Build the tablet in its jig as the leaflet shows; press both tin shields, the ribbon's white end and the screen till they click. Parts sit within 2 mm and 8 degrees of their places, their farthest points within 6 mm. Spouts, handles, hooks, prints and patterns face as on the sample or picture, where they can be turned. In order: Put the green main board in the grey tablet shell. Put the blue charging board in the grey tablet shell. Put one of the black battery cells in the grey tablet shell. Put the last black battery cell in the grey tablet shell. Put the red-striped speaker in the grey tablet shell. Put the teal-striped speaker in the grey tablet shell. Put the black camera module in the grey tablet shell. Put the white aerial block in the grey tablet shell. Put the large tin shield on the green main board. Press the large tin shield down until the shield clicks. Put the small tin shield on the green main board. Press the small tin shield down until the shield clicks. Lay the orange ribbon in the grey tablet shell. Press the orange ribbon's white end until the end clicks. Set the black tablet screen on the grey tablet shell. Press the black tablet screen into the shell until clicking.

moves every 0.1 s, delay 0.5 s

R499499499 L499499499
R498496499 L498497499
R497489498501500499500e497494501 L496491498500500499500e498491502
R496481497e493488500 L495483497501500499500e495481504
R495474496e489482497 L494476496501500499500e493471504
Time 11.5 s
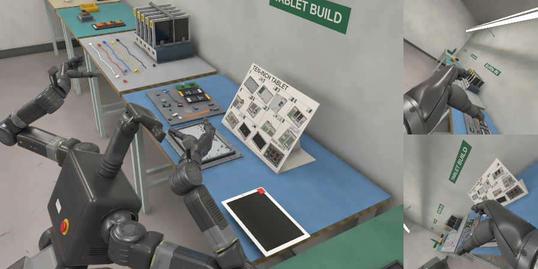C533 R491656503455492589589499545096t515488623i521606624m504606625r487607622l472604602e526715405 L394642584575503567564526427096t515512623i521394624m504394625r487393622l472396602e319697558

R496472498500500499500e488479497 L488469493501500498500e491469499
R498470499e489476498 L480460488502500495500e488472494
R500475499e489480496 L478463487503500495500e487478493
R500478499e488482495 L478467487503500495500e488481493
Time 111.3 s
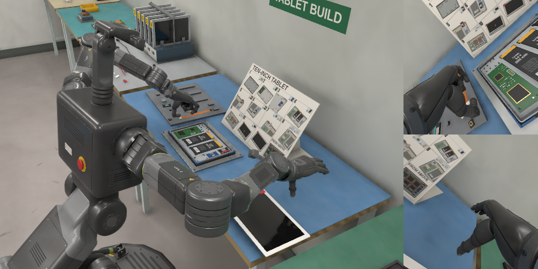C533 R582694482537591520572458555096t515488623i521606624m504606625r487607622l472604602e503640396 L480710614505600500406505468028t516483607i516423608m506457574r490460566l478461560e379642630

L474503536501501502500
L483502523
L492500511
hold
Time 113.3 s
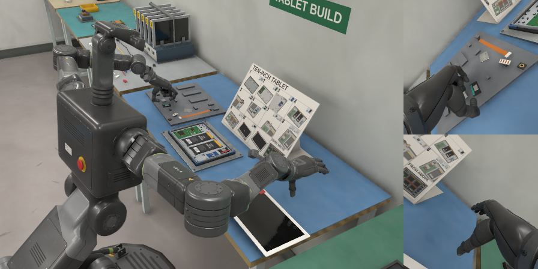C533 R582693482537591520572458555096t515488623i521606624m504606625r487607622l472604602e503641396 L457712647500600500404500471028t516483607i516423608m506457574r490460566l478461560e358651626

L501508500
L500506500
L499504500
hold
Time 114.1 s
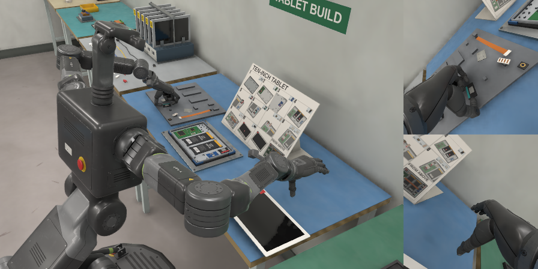C533 R582693482537591520572458555096t515488623i521606624m504606625r487607622l472604602e503641396 L460718646500600500404500471028t516483607i516423608m506457574r490460566l478461560e362651627

Li500505500
Lt501498500i501505500
Li501505500
Lt500502500i500501500
L500500500t499500499i500502498m500500499r500500499l501500499
L500501500t499497499i500503498m500500497r500500497l501500497
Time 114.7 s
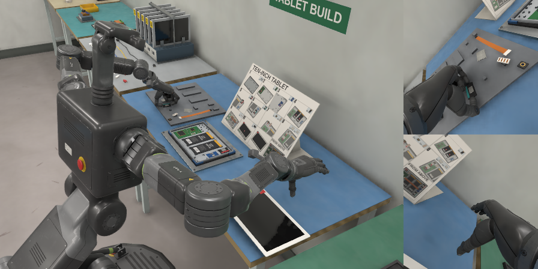C533 R582693482537591520572458555096t515488623i521606624m504606625r487607622l472604602e503641396 L460718646500600500404500471022t516479607i516427608m506457574r490460566l478461560e361651627

Lt500498499
L499501500t501496499i501505499m500500497r500500497l501500497
Lm500500497r500500497l501499497
Lt500497499m500500497
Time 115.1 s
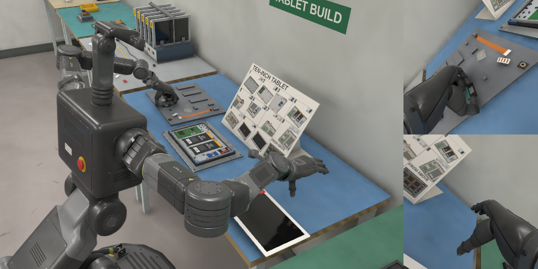C533 R582693482537591520572458555096t515488623i521606624m504606625r487607622l472604602e503641396 L460718646500600500404500471021t517480607i517430608m506457574r490460566l478461560e361651627

Lm500500497r500500497l500500498
Lm500500497l500499498
hold
Lm500499497r499499498
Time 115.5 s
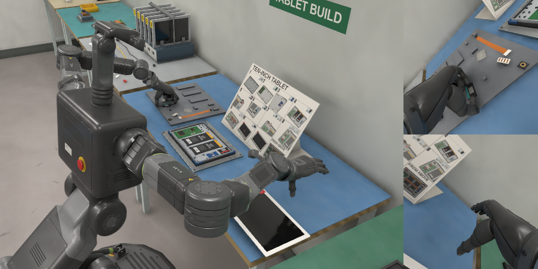C533 R582693482537591520572458555096t515488623i521606624m504606625r487607622l472604602e503641396 L460718646500600500404500471021t517479606i517430607m506456571r490460562l479461556e362651627

hold
L500499500
hold
L500497500
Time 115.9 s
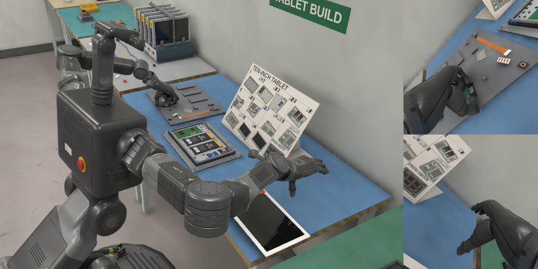C533 R582693482537591520572458555096t515488623i521606624m504606625r487607622l472604602e503641396 L460718646500600500404500471021t517478607i517430608m506456566r490460559l479460553e362651627

L499494500
L499490500
L500486498501502499500
L501484496502505498500
L502485492505510497500
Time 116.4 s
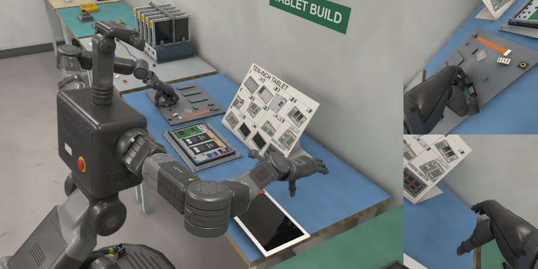C533 R582694482537591520572458555096t515488623i521606624m504606625r487607622l472604602e503641396 L460718646500600500404500471021t517478607i517430608m506455564r490459558l479459553e362651627

L502488488508514496500
L503491485509516495500
L504492484509517494500
L505492483509517495500
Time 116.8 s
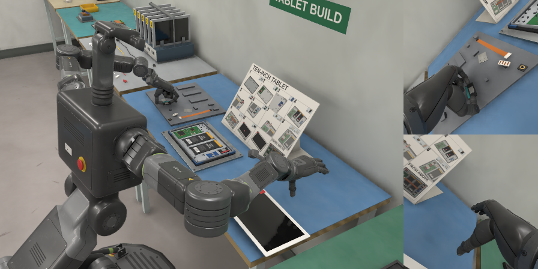C533 R582693482537591520572458555096t515488623i521606624m504606625r487607622l472604602e503641396 L460713646501600501404502474021t517478607i517430608m506455564r490459558l479459553e360651627

L505492482509517496500
L505492481509517496500
L505493480509517496500
L506493478509517496500
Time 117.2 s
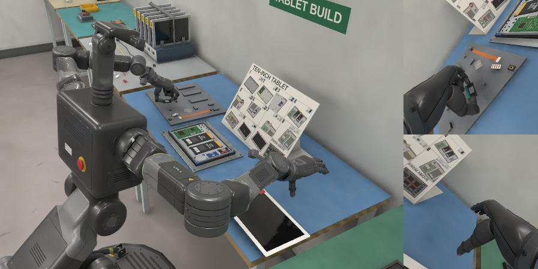C533 R582693482537591520572458555096t515488623i521606624m504606625r487607622l472604602e503641396 L462709640509599512401510495021t517478607i517430608m506455564r490459558l479459553e357652626

L507493477509517497500
L508494476508518498500e505494503
L508495475508518498500
L508495474508518498500
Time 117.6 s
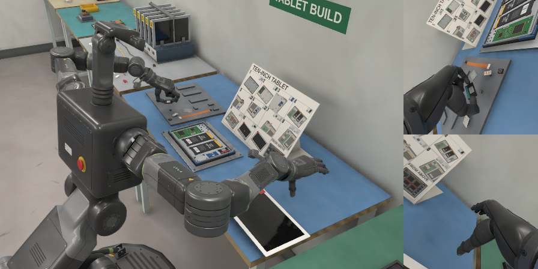C533 R582693482537591520572458555096t515488623i521606624m504606625r487607622l472604602e503641396 L464706633519596521403515520021t517478607i517430608m506455564r490459558l479459553e356653625

L508496473507518499500
L509496472507519500500
L510497471506519500500
L511498471505519501500
